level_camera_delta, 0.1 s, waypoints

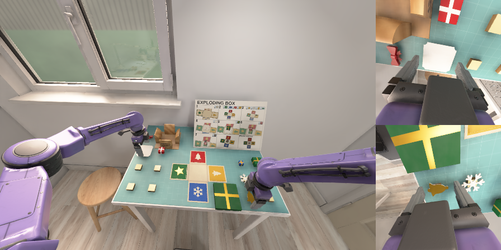R 282 600 229, 0 100 0, 6 0 100, 75. L -263 578 490, 0 100 0, -6 0 -100, 94. Base. Camera 625, 0 64 77, 100 0 0

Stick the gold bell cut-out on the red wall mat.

R500500500500501500475 L500500500500500500501 B500500500
